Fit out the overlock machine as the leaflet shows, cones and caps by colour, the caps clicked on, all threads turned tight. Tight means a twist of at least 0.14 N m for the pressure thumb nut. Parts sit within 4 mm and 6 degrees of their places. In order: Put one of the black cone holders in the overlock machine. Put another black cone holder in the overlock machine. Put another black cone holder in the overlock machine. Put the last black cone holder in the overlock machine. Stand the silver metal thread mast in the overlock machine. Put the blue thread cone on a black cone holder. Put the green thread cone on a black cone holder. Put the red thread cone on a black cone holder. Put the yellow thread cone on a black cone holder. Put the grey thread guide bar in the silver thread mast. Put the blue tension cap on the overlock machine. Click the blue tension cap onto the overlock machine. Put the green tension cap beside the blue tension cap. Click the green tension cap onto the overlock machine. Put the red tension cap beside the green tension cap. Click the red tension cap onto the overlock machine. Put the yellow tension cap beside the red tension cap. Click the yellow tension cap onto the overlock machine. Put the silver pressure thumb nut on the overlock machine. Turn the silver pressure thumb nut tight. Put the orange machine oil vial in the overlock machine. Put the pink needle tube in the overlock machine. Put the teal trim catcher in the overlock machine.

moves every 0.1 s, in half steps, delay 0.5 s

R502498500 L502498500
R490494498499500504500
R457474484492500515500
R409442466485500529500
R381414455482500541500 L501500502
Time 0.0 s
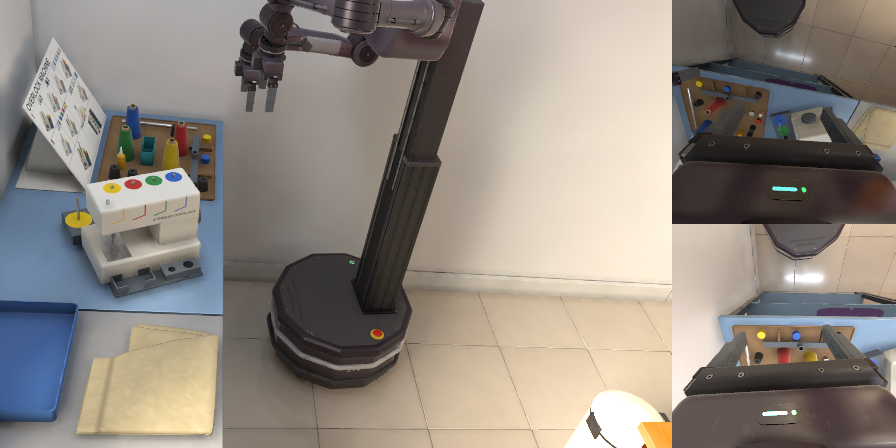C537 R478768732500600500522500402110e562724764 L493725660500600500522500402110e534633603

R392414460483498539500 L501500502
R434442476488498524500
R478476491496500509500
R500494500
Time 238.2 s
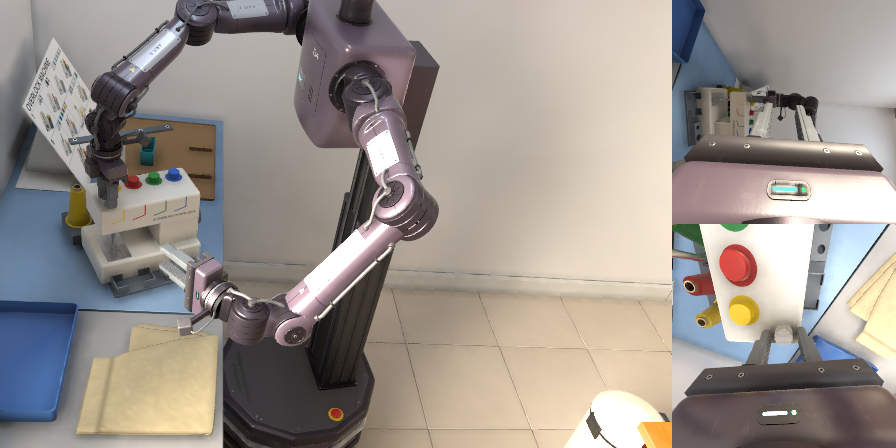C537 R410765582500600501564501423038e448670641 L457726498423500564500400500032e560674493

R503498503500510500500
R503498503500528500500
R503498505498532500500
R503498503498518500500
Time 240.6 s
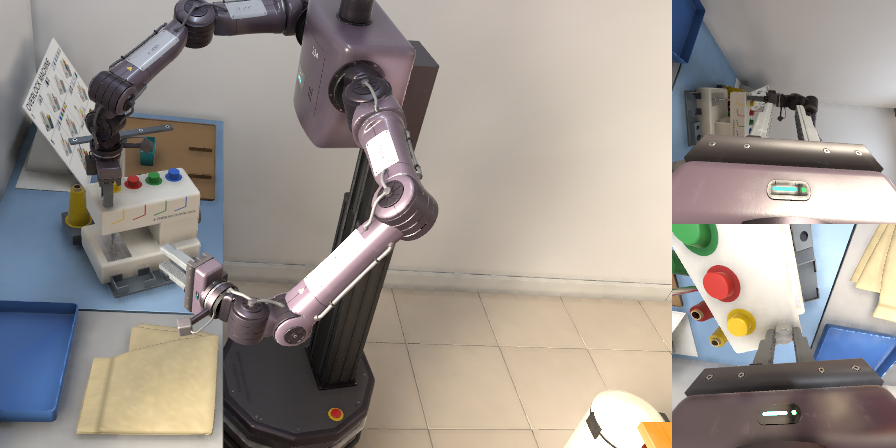C537 R410765581500600501537501407026e447672642 L456726498423500564500400500032e560674493

hold
R503474503
R503454503500494500500e503466495
R503466505500460500500e504464493
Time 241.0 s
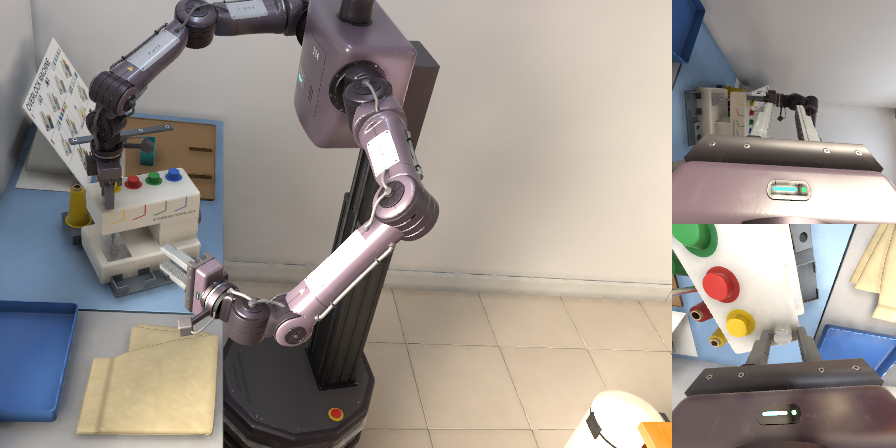C537 R410765581500600501537501407038e448673641 L457726498423500563500400500032e560674493

R503488505500422500500e505472489
R503498505500406498500e506484485
R501498504500404498500
R503500505500404500500
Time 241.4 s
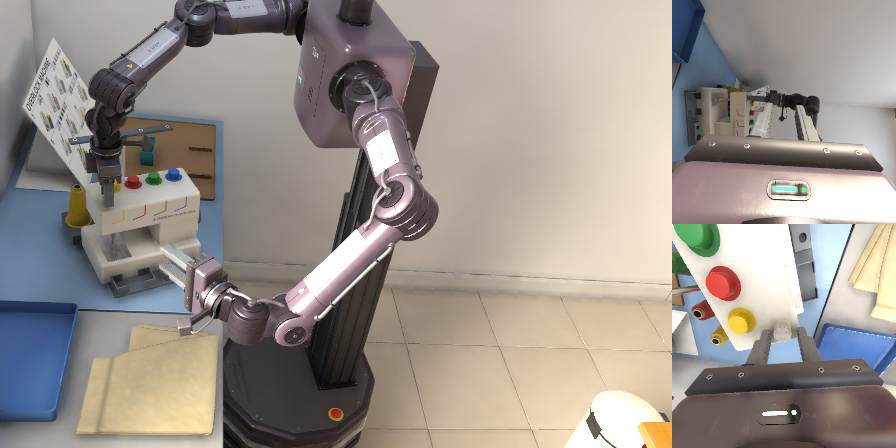C537 R410760581500600501539501408038e447669642 L456726498423500564500400500032e559673492

R503498505500404500500
R503498505500404500500
R503498503500404500500e504496491
R503498503500404500500e507506489
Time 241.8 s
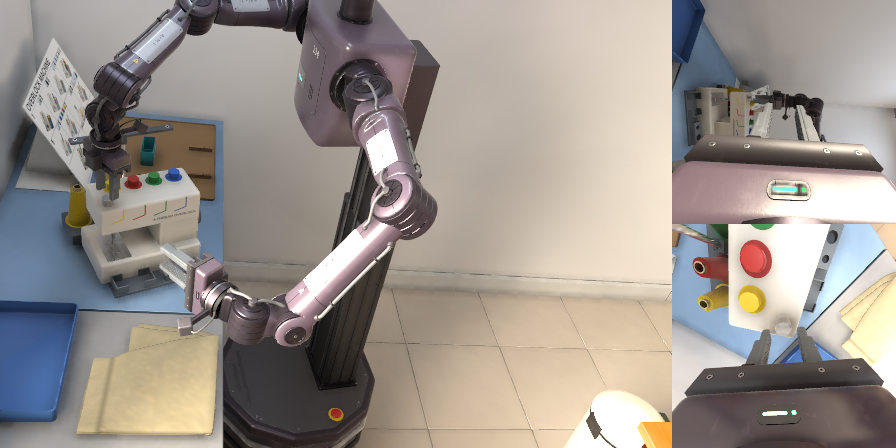C537 R410759581500600501582500443038e448664641 L457726498423500564500400500032e559673492

R501500504500404498500
R501498504500404498500e502502492
R503496503500404500500e501508494
R503500505500404500500e501510494
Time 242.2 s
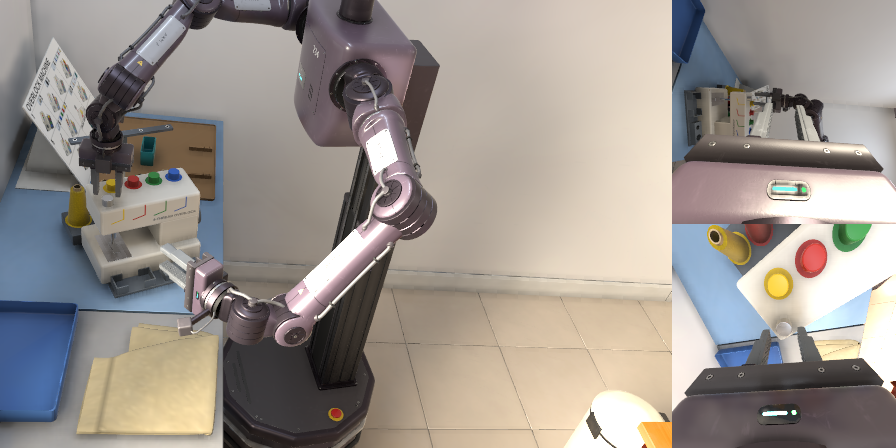C537 R410759581500600501599500513038e448660641 L457726498423500564500400500032e559673492

R503500505500402500500e501508494
R501498504500404500500
R503496507500410498500e504500493
R501488521500438498500
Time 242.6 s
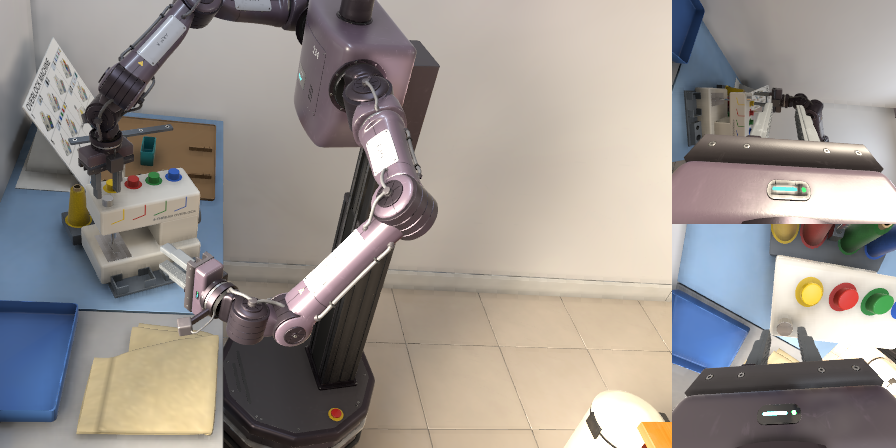C537 R410759581500600501557499582038e448660640 L457726498423500564500400500032e559673492

R497478540499470498500
R491464566499478498500
R488456586501476496500
R488452594501474496500
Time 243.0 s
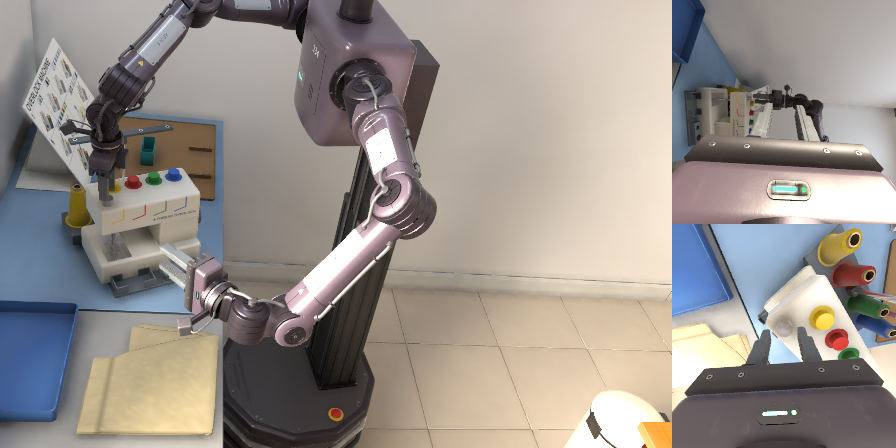C537 R410759582500600501497499600038e448659641 L456726498423500563500400500032e559673492

R488452594501472496500
R488456596503470497500e494474568
R487464600503470497500
R486478602503470495500
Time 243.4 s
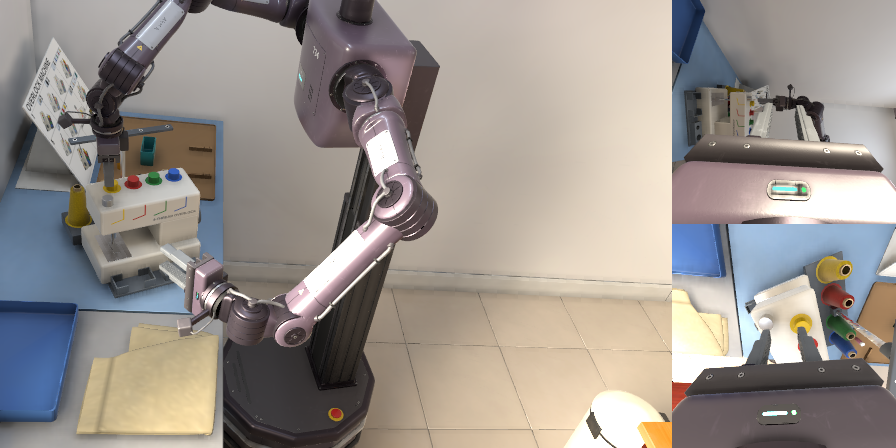C537 R409753592501600501469500595038e446654649 L456726498423500564500400500032e559673492

R486490603503468495500e501496558
R485500605503468497500e501504558
R485508605503468497500e502510554
R487524598503470497500e500520545
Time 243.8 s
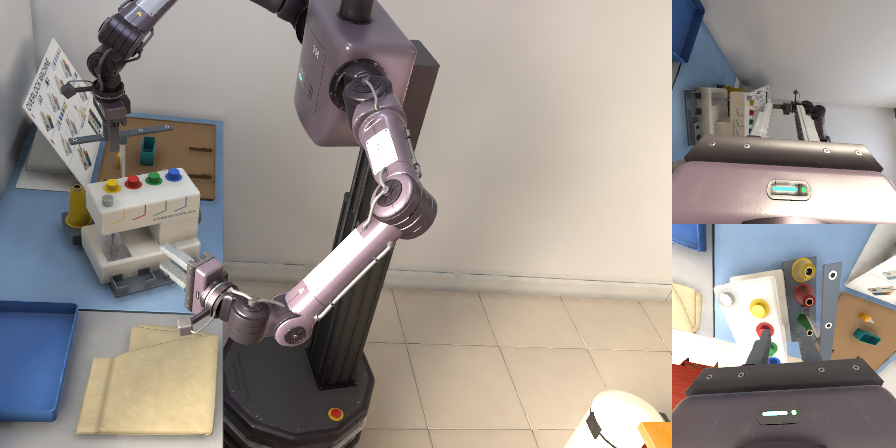C537 R405743615504600503446500584038e444643671 L457726498423500563500400500032e559673492

R487546591505472497500e496534536
R487562581504474499500e493548531
R488572575502476499500e493556529
R491576572502478499500e495558528
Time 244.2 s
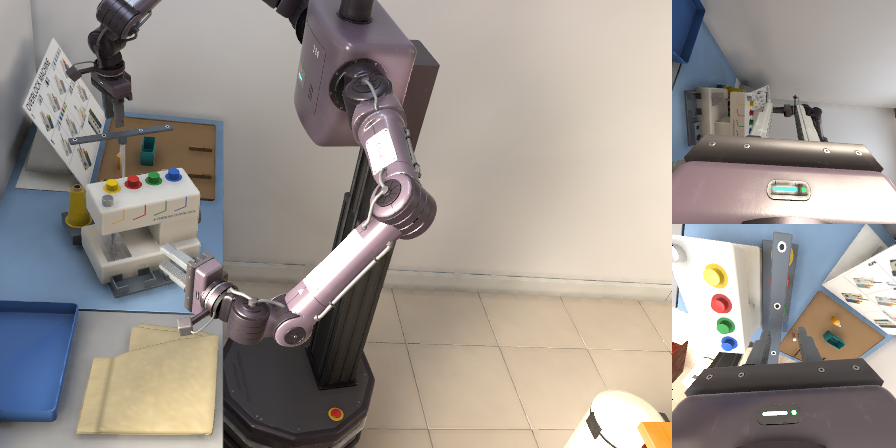C537 R402742635505600506430500571038e445642682 L456726498423500564500400500032e559673492

R491574572502478499500e497558522
R491574572502478499500e499558520
R489574571502478500500e502560519
R489574571502478500500e501554513
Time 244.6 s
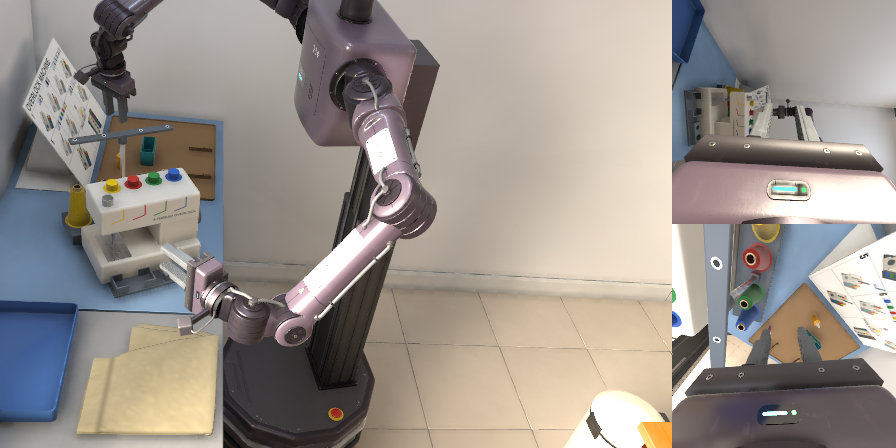C537 R399755656506599510415500553038e444652694 L456726498423500563500400500032e559673492

R489574571502478500500e501546504
R489574571504478499500e504552499
R490572568504480501500
R493564554502484500500
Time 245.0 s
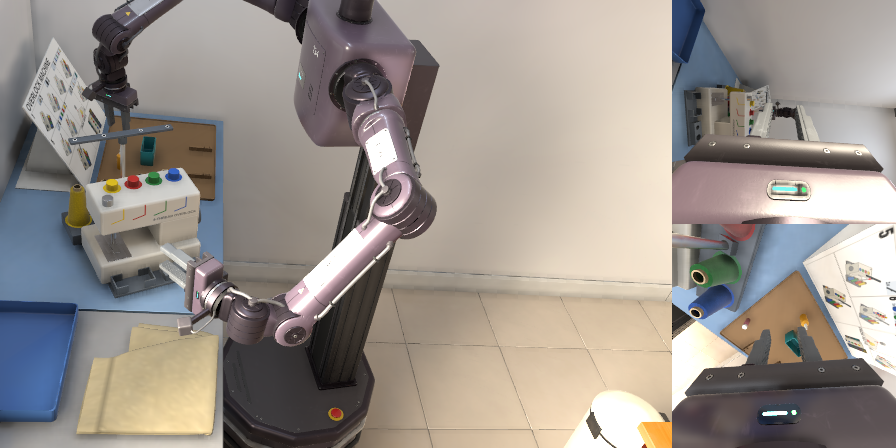C537 R397772671506599513407500538038e445665700 L457725498423500563500400501032e559673492

R494552542502488500500
R496538526500492500500e505538489
R498524516500494500500
R502512511
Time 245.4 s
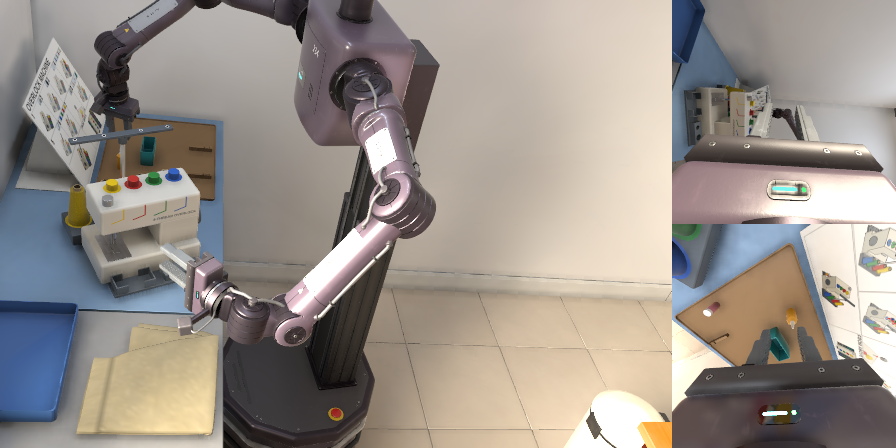C537 R394789687504599516402500522038e445675701 L456726499423500563500400501032e559673492

hold
hold
hold
hold
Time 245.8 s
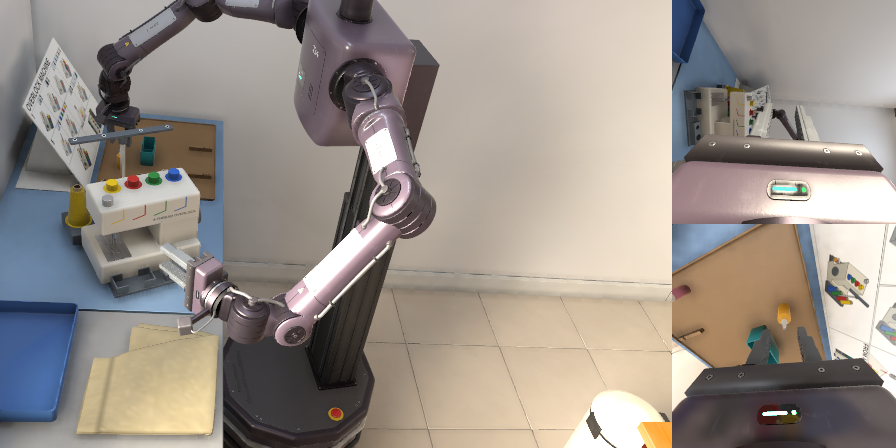C537 R393798693503599517401501515038e446682700 L456726499423500563500400501032e559673492

hold
R502500500
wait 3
R501520502
R503542503
R504552501
R502550500500500502500
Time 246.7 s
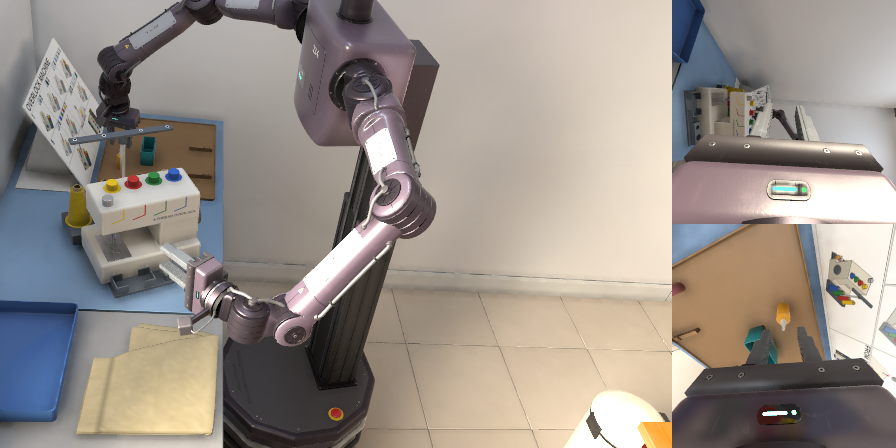C537 R393799693503598517401500515038e446683699 L456726499423500563500400501032e559673492

R502536500
R504520501
R503508503
hold
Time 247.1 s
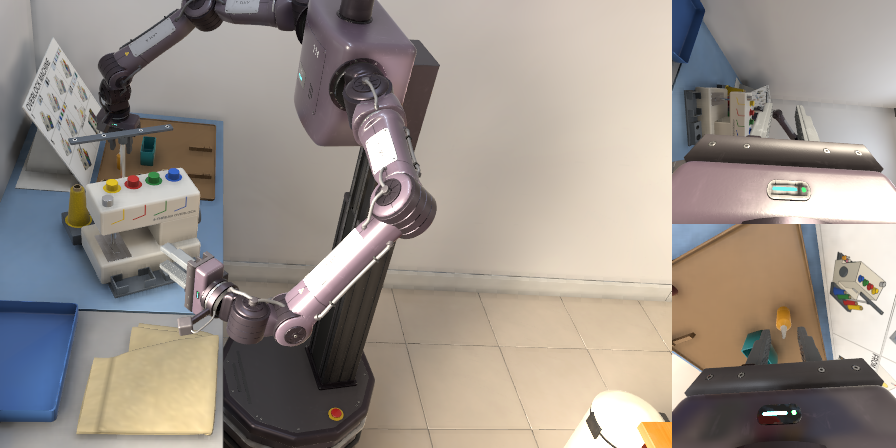C537 R393805694503598517401501515038e446686697 L457726499423500563500400501032e559673492

hold
R502498500500500500497
R502498500500500500497
hold
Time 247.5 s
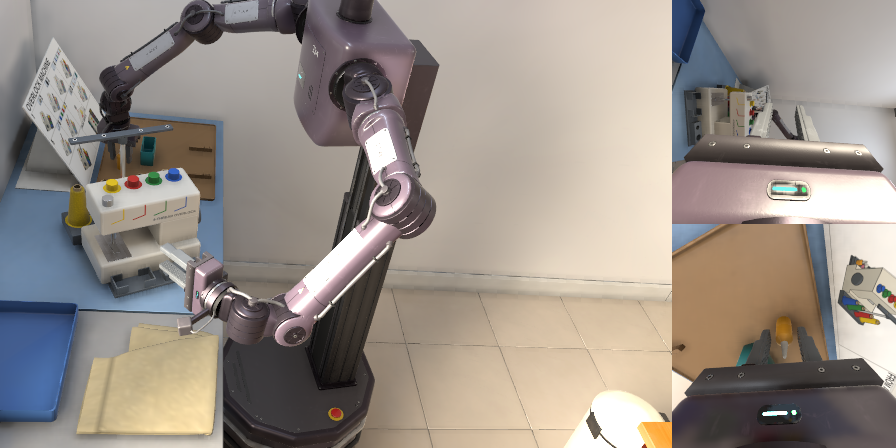C537 R393812693503599517401500515038e447693692 L456726498423500563500400501032e559673492

hold
R503498503500500500497
hold
R501498502500500500497
hold
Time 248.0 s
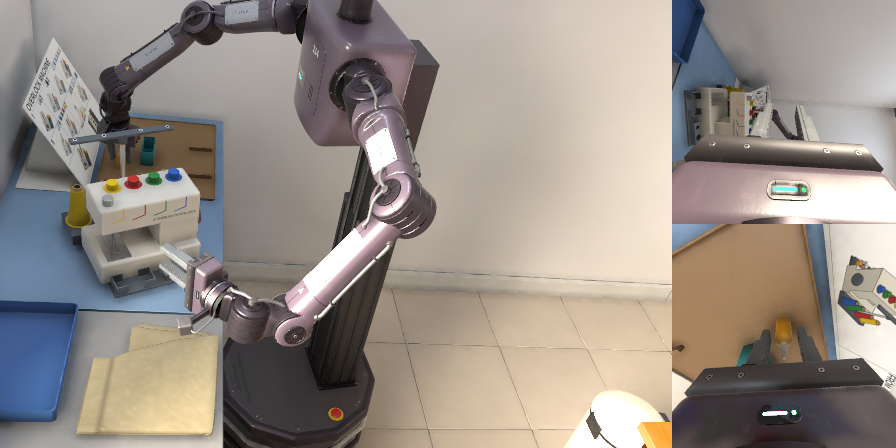C537 R393812693502599517401500515038e447694691 L456726499423500563500400501032e559673492

R504500501500500500497
hold
R503498503500500500497
hold
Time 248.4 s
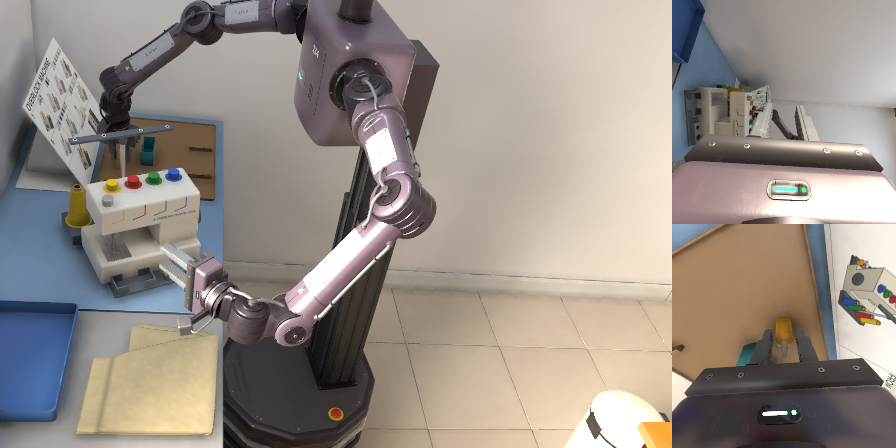C537 R393812693503598517401500515032e447694691 L457726499423500563500400501032e559673492

R501498502500500500497
hold
R504498501500500500497
R504498501500500502497
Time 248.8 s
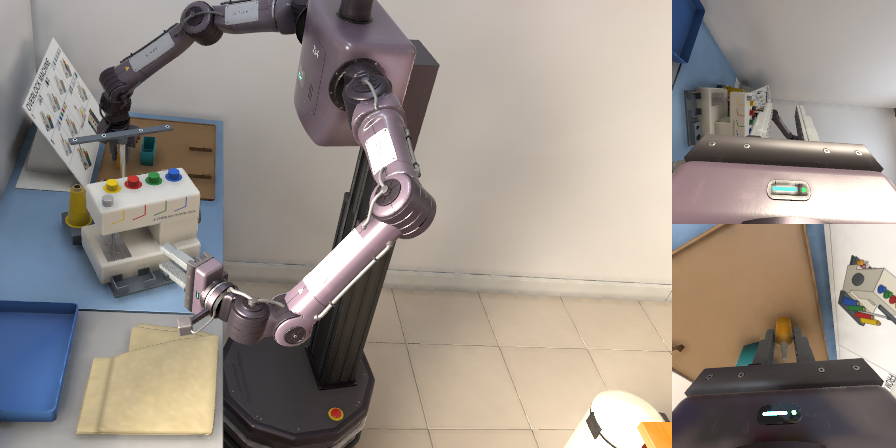C537 R393812693503598517401500515026e447694691 L456726498423500563500400501032e559673492

R504498501500500502497
R503498503498500500497
R501498502498500500497
R501498502500500500497
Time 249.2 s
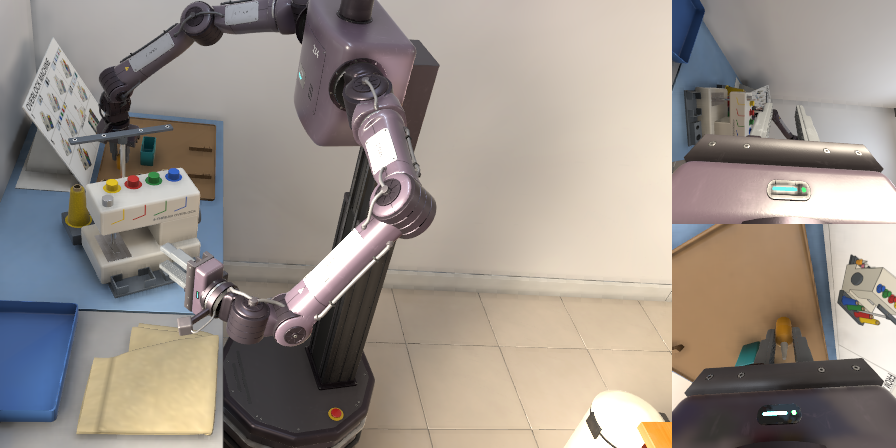C537 R393812693503598517401500515023e447694691 L456726499423500563500400501032e559673492

R502496500500500500497
R504482501500500500497
R506464501502500500497
R519442498500498500497
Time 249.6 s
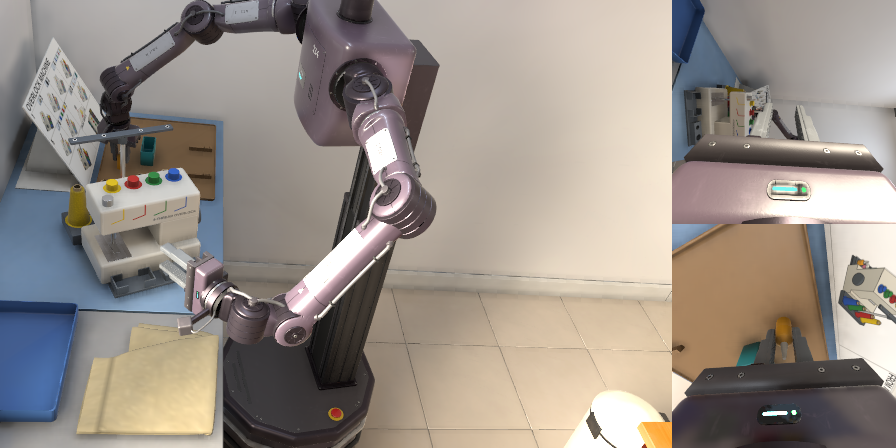C537 R393812693502599517401500515023e447693692 L457726499423500563500400501032e559673492

R537426492500496500497
R555420486500494500497
R566420481500492500497
R571422478500492498497
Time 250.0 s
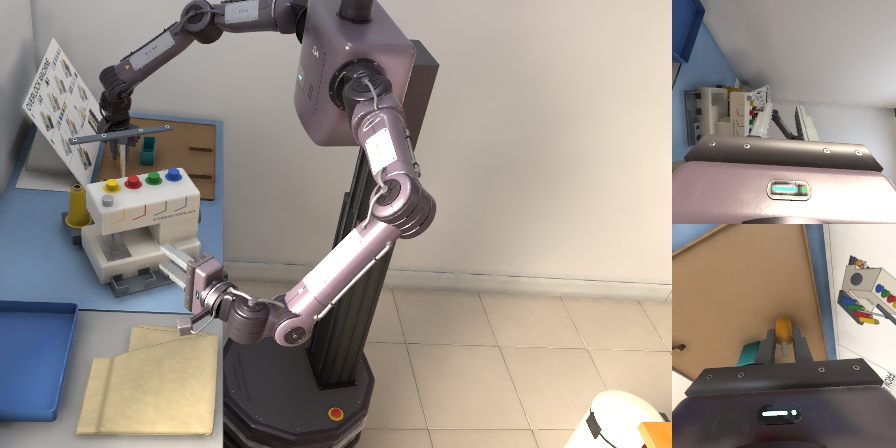C537 R393810693502598517401500515023e446690694 L456726498423500563500400500032e559673492

R570424475500492498497
R568424473499492498497
R569424469499492498497
R572432464500492498497
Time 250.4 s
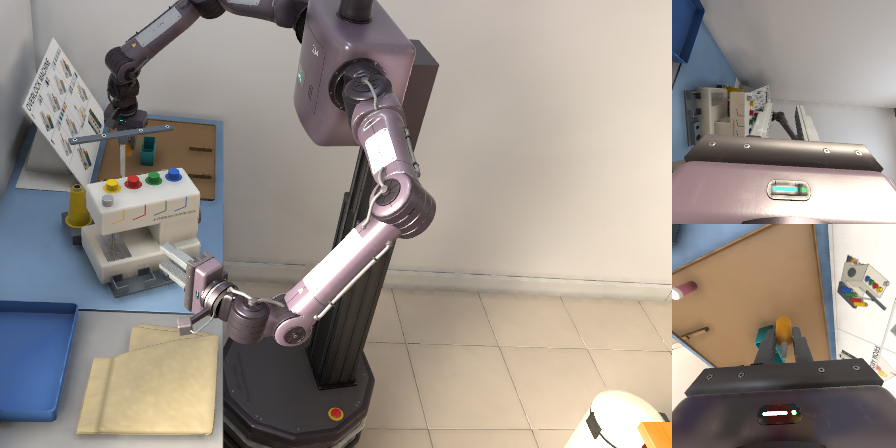C537 R400796691501598518401499512023e448679707 L456725499423500564500400501032e559673492

R578442457500492500497
R580456449500490500500
R581468443500490498500
R577474434500490498500e470478460
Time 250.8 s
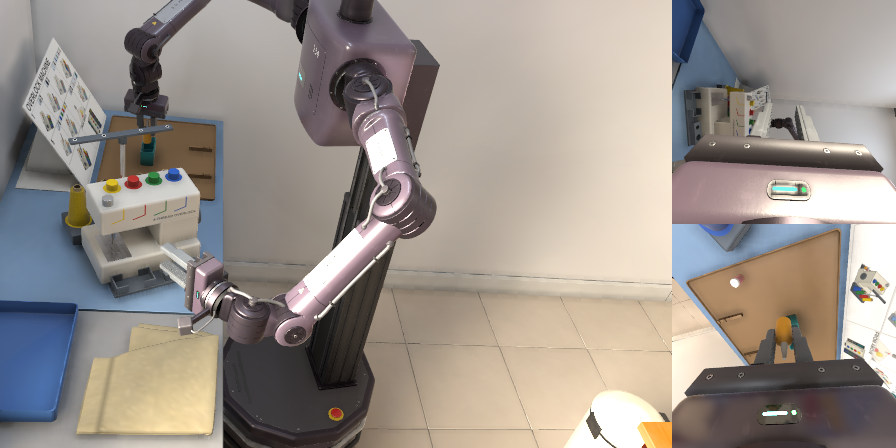C537 R415779685500598517400499506023e455669719 L457725499423500564500400500032e559673492

R572476429500488498500e462468446
R568478422500488500500e456470426
R563482416500490500500e453466411
R556482413499488498500e458458391
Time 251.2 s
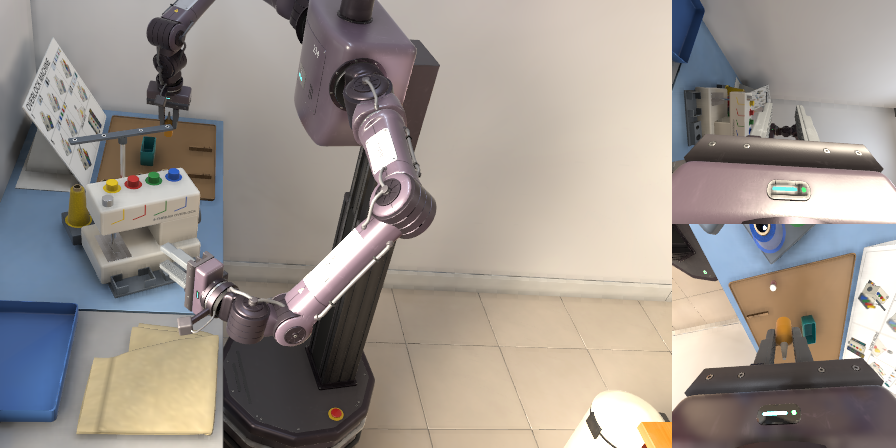C537 R431766675499598517400499499023e458665723 L457725499423500564500400501032e559673492

R548482411499488498500e467466389
R539482406500490500497e476472385
R531482403500490500500e487472382
R524482401498488500497e501466383
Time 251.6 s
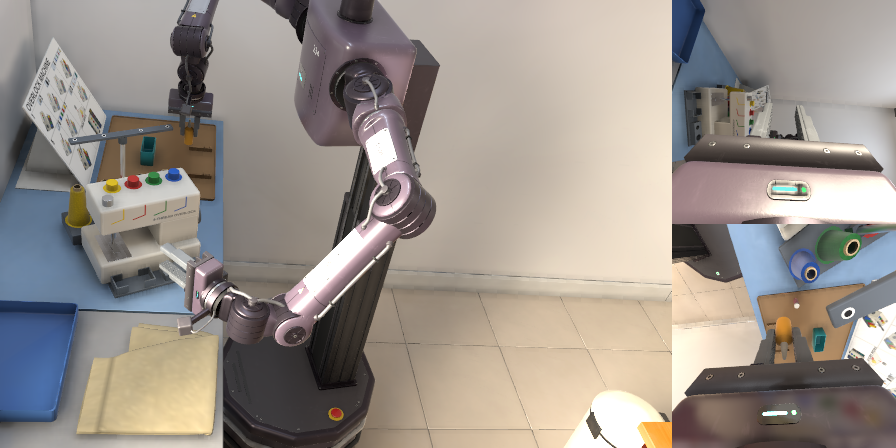C537 R448760657497598518401499489023e448657707 L456726499423500563500400500032e559673492

R517486401498488500497e510470389
R509490399498488500497e514486397
R506498399498488500497
R500516403500490500497
